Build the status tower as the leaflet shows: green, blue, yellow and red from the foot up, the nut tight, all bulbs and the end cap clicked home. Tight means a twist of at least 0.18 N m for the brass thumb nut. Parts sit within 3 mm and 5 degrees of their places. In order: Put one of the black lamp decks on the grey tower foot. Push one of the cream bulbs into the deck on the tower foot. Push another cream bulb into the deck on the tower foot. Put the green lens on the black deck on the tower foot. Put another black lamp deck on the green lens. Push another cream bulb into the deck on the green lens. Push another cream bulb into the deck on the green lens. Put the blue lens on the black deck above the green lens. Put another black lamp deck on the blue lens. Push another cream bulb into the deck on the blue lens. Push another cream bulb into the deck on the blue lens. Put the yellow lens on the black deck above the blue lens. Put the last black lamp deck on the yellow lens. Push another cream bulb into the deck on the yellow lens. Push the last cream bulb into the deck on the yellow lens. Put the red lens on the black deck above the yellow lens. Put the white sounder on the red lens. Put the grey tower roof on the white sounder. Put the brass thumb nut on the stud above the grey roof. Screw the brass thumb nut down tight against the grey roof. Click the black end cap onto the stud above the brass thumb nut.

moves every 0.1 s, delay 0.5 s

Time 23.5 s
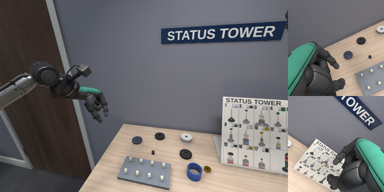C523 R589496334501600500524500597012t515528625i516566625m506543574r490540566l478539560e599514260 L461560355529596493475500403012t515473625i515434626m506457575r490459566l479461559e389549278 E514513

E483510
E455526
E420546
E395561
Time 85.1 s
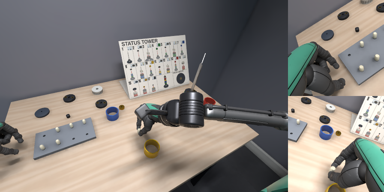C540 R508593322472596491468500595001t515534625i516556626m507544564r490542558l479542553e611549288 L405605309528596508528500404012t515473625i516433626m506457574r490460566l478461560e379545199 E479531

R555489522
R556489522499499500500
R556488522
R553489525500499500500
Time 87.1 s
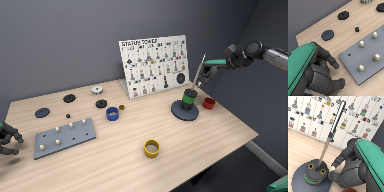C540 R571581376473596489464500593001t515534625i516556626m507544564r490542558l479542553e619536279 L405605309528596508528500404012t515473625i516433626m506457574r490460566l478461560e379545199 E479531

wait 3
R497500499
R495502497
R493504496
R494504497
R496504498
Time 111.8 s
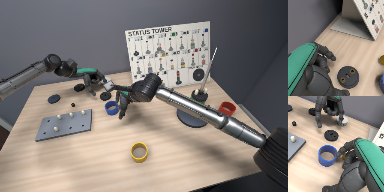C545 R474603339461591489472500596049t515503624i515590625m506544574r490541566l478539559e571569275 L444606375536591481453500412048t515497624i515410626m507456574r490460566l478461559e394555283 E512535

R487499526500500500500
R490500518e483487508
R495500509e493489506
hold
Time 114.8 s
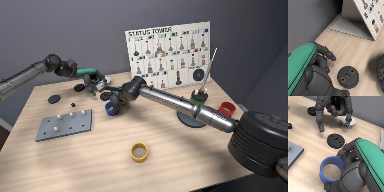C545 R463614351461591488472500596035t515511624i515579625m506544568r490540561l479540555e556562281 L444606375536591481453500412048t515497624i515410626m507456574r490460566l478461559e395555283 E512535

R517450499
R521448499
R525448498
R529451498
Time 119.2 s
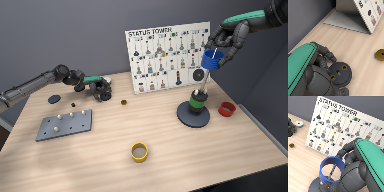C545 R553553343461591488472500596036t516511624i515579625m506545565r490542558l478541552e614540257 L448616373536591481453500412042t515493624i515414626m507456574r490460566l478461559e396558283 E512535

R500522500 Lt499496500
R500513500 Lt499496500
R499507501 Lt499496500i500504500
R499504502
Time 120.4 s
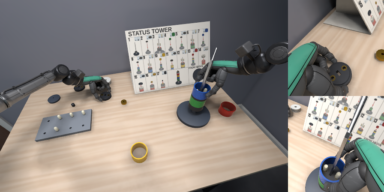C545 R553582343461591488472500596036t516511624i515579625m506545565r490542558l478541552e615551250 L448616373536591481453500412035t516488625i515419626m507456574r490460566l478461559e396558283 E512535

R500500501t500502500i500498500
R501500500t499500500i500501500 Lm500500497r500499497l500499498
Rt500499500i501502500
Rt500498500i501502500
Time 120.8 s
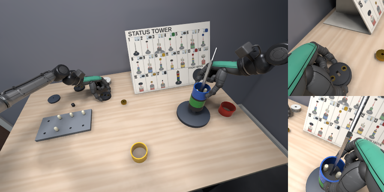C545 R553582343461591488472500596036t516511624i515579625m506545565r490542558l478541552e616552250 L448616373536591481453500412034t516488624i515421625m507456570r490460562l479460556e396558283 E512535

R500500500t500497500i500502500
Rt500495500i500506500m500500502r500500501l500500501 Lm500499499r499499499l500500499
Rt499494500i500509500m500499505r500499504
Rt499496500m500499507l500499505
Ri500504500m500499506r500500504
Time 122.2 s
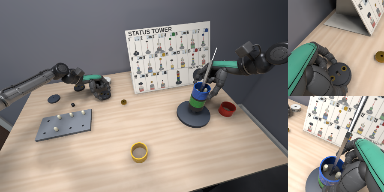C545 R553582343461591488472501596049t515503624i515590625m506544574r490541564l478540558e616551250 L449613373536591481453500412034t515487624i515420625m507455564r490458557l478459552e395556282 E512535

R544487487500512489500t500511500i500488500 L546465485500496499500
R544488485501513488500t500509500i500488500 L545466485500497499500e506491510
R544488485501513488500t500509500i500495500 L545466485499497500500
R545488485500514488500t500509500i500495500 L545465486500497500500t501492500
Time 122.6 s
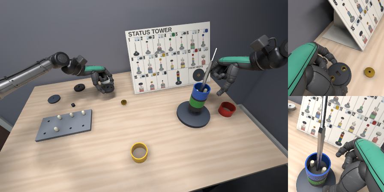C545 R564579345462592489474501596046t515505624i515588625m506544574r490541566l479539559e617549248 L457599370536592482454500411034t515487624i515421625m507455564r490458557l478459552e393552282 E512535

R544488485500514488500t500500499i500497500 L545465486500497500500
R543489485500513488500t500499500i499500500 L544466486500496499500
R541489486500512488500t500499500i499500500 L545466486500496499500
R533491489500510491500t500505500i500496499m500500499r500500499 L545466486500497500500
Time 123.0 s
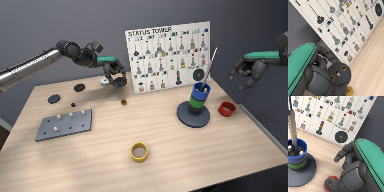C545 R582575340474596495489502599024t515519624i515572625m506544574r490540566l479539559e623544240 L475586364537591484459500409034t515487624i515421625m507455564r490458557l478459552e394549284 E512535

R523493492500507493500t500502500i500498500m500500501r500499500 L545465486500497500500e529488522
R513497496500504496500t500502500i500497500m500500501r499500500 L544466486500496500500
R505498498i500501500m500500501r500500501 L544466486500496500500
Rt500502500i500498500r500501500 L544466485500496500500
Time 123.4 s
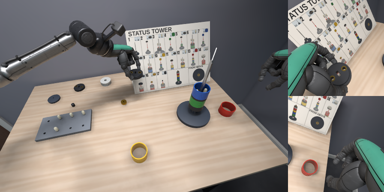C545 R600570334490599499509502600017t515523624i515568625m506544574r490540566l479539559e626539231 L493572359538591485464500407034t515487624i515420625m507455564r490458557l478459552e400547291 E512535

Rt500501500i500501500 L545465486500497500500
L543467486500497500500
L541469487500497500500e539478512
L533474489501497500500
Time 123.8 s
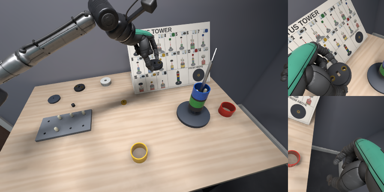C545 R611568331500600500520500598014t515526624i515566625m506543574r490540566l479539559e627538227 L510559354539591488469500405034t515487624i515420625m507455564r490458557l478459552e411543300 E512535

Rr500499500 L524481492501498500500
Ri500499500 L513490496
L505496498500499499500
hold
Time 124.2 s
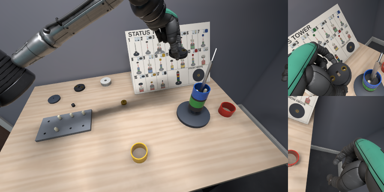C545 R611568331500600500520500598013t515527624i515566625m506543575r490541566l479539559e627538227 L528546348539591489473500404034t515487624i515420625m507455564r490458557l478459552e427537307 E512535

R500500500
hold
L501499500
L504499499
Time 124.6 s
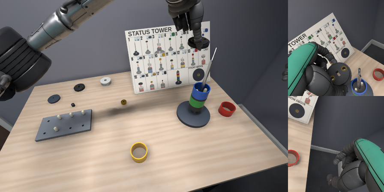C545 R611567331500600500520500598013t515527624i515567625m506543575r490540566l479539559e627537227 L538538344539592491476500403034t515487624i515420625m507455564r490458557l478459552e437530309 E512535

L510499497500499500500
L518500494
L524500493500498500500
L523502493
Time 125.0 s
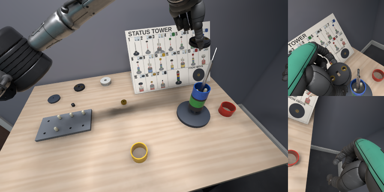C545 R611567331500600500520500598013t515527624i515566625m506543575r490540566l479539559e627538227 L539537344540591491477500403034t515487624i515420625m507455564r490458557l478459552e438531309 E512535

L519504495500498500500
L511506497
L505506498
L501506499
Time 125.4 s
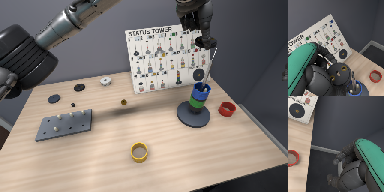C545 R611567331500600500520500598013t515527624i515566625m506543575r490540566l479539559e627538227 L544537343540591491478500402034t515487624i515420625m507455564r490458557l478459552e441530309 E512535

L500504500
L500502500
hold
hold
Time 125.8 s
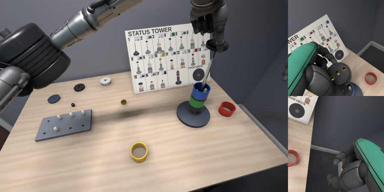C545 R611567331500600500520500598013t515527624i515566625m506543575r490540566l479539559e627538227 L550539341540591492480500402034t515487624i515420625m507455564r490458557l478459552e448529310 E512535

L499505500
L499510500e496502500
L499516500
L500518499
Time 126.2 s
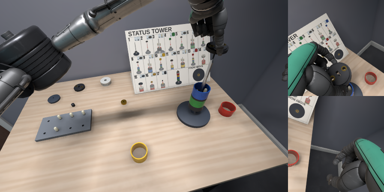C545 R611567331500600500520500598013t515527624i515566625m506543575r490540566l479539559e627538227 L551541341540591492480500402034t515487624i515420625m507455564r490458557l478459552e448531310 E512535

L500517499
L500512500t502492499
L500507500
hold
L500502499
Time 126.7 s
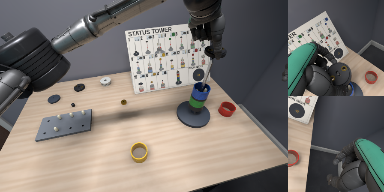C545 R611567331500600500520500598013t515527624i515566625m506543575r490540566l479539559e627538226 L550544341540591492480500402034t515487624i515420625m507455564r490458557l478459552e447532310 E512535

hold
hold
hold
L500503500
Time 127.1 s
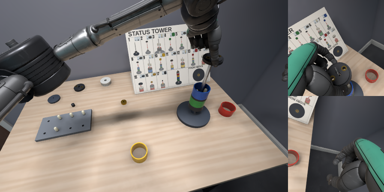C545 R611567331500600500520500598013t515527624i515566625m506543575r490540566l479539559e627538226 L550550341540591492480500402034t516487624i515420625m507455564r490458557l478459552e446535310 E512535

L500508500t499492500
L499519500
L499529499
L500538499e494516498
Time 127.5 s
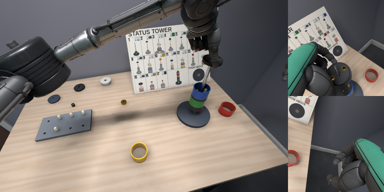C545 R611567331500600500520500598013t515527624i515566625m506543575r490540566l479539559e627538227 L551550341540591492480500402034t516487624i515420625m507455564r490458557l478459552e446535310 E512535

L500542499e494517498
L500540499
R499500498 L499535499
R495500493 L500522499500501500500
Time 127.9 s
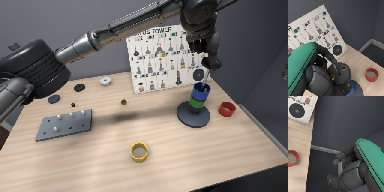C545 R611567331500600500520500598013t515527624i515566625m506543575r490540566l479539559e627538227 L550554341540591492480500402034t515487624i515420625m507455564r490458557l478459552e445537310 E512535

R489502485500499501500 L500514499t501494499i501506500
R481504473500498502500 L500505499t500498500i500502500
R474506463500497503500 L500502499t500501500i500499500
R467508458500497504500 L500501499t500502500i500499500
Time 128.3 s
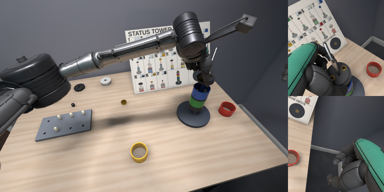C545 R611567331500600500520500598013t515527624i515566625m506543575r490540566l479539559e627538227 L550570341540591492481500402034t515487625i515420625m507455564r490458557l478459552e443544309 E512535

R463510459500497504500 Lt500502500i500499500
R459512468500497504500 L499501500t500503500i500498500
R455515480499496504500 Lt500506500i500495500m500500502r500500501l500500501
R450517495499496504500 L493499502t500508500i500491500m500501505r500500502
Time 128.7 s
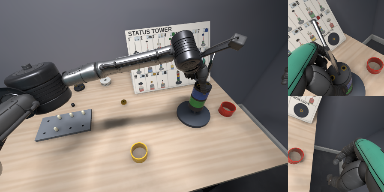C545 R607568325499600500519500598013t515527624i515566625m506543575r490540566l479539559e628536221 L551576341540591491480500402034t515487624i515419625m507455564r490458557l478459552e442547308 E512535

R446519505499496504500e500515533 L486497504i500494500m500500506r500501506l501503503
R444519510500497504500 L474495506m500500506l501502504
R444518511500497504500 L464496506500500501500t500497500i500503500m499500505r500501506l501501506
R445519510500497504500 L454502507t500491500i500509500e460498492
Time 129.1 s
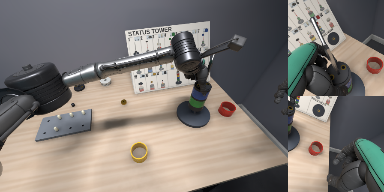C545 R593572310495600501515500599013t515527624i515566625m506543575r490540566l479539559e628532209 L550577341540591492480500402038t515489625i514417625m507455564r490458557l478459552e442547308 E512535

R445519510501497503500 L450510507500499502500t500489500i500512500e456499488
R445519511501497503500 L448518506500499502500t500490500i500512500e455502484
R445519511501497504500 L447522505500500503500t500490500i501512500e456504481
R445519510500496504500 L446524506500500503500t500491500i500512500e456503478
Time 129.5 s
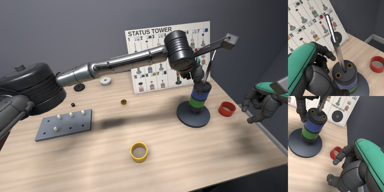C545 R572579311489599500510501599013t515527624i515566625m506543575r490540566l479539559e628537219 L545576342540591492480500402049t515496625i514409625m507456571r490459562l478461555e437547307 E512535

R445519511501496504500 L446524506500500503500t500491500i500505500e460501477
R445519511501497503500 L447523506500499503500t500492500i500505500e462499475
R447519512501497503500 L447524506500499503500t500496500i500504500e465497474
R452516517501497504500 L447523505500500503500t500499500i500503500
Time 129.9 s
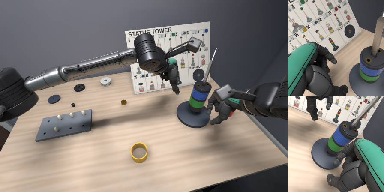C545 R550587315485599500506501600013t515527624i515566625m506543575r490540566l479539559e623547238 L526580345538592493481500402032t515486625i515421625m506456574r490460566l479461560e420548303 E512535

R459516526500497504500 L447524505500500503500t501495499i501508499m500500499r500500499l500500498
R470513538500497504500e470507524 L449522505501500503500t500499500i500501500m500500501r500500501l500501500
R478511548501497504500e472502522 L453521506501499503500
R485508553502497504500e474499520 L463516505r500500501l501500501
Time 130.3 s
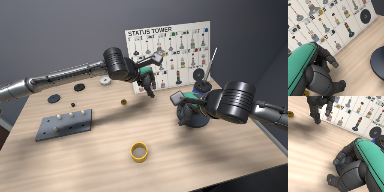C545 R527595320480598499501501600013t515527624i515566625m506543575r490540566l479539559e611557254 L505589347534594493481500402017t515476625i515430626m506456574r490460566l479461560e404548294 E512535

R488507550501498503500 L475511503
R493505540501498503500 L488505501500500501500
R496503528 L496502500
R499501515 L500500499
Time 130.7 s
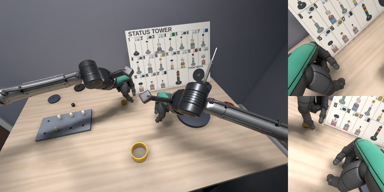C545 R510602330476597497496502600013t515527624i515566625m506543575r490540566l479539559e598562265 L484599350531595494482500402010t515472624i516436625m506456573r490460565l478461559e392546283 E512535

hold
hold
hold
hold
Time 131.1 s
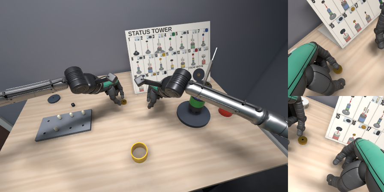C545 R504605348472596497492501600013t515527624i515566625m506543575r490540566l479539559e587562273 L472603351529596495482500402013t515473625i515434626m506456574r490460566l479461560e387545277 E512535

hold
hold
L501499500
hold
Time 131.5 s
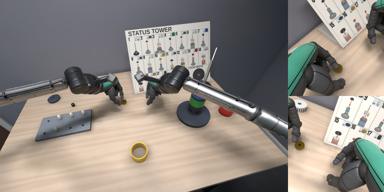C545 R504605352471596497492500600013t515527624i515566625m506543575r490540566l479539559e585562274 L472604351529596495482500402013t515473625i515434626m506456574r490460566l479461560e387545277 E512535

hold
L500500500
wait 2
B499502502
B498510507
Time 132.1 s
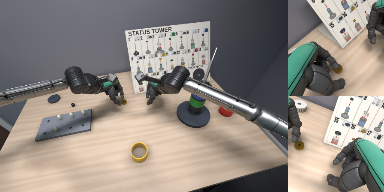C545 R504605352471596498492500600013t515527624i515566625m506543575r490540566l479539559e585562274 L473603351529596495482500402013t515473625i515434626m506456574r490460566l479461560e387545278 E512535

B495521515
B492532523
B489540530
B487546535
B486548537
B486548537
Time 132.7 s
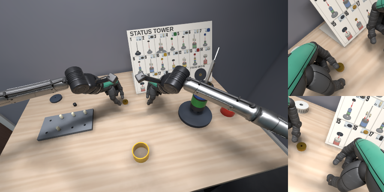C545 R503605352470595498492500600013t515527624i515566625m506543575r490540566l479539559e585562273 L472603351528596495482500402013t515473625i515434626m506456574r490460566l479461560e387545278 E512535

B487545534
B489540530
B492532524
B495522516
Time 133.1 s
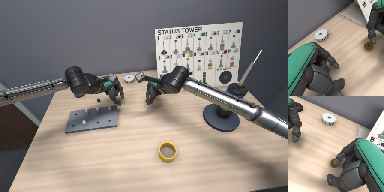C545 R504606352471596497492500600013t515527624i515566625m506543575r490540566l479539559e589562272 L473604351528596495482500402013t515473625i515434626m506456574r490460566l479461560e391545279 E512535

hold
hold
hold
hold
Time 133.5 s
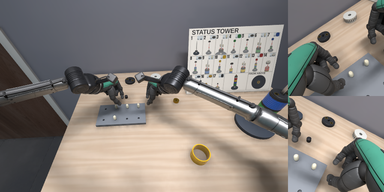C545 R504605352471596498492500600013t515527624i515566625m506543575r490540566l479539559e588562273 L473604351529596495482500402013t515473625i515434626m506456574r490460566l479461560e390545279 E512535

hold
hold
hold
hold
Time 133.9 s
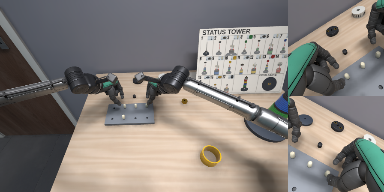C545 R504605352471596498492500600013t515527624i515566625m506543575r490540566l479539559e585562274 L472604351529596495482500402013t515473625i515434626m506456574r490460566l479461560e387545277 E512535

E498500
E481498
E452494
E421491
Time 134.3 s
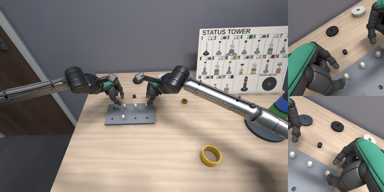C545 R504605352471596498492500600013t515527624i515566625m506543575r490540566l479539559e586562274 L473604351529596495482500402013t515473625i515434626m506456574r490460566l479461560e388545278 E512535

E402489
E405489
E429492
hold
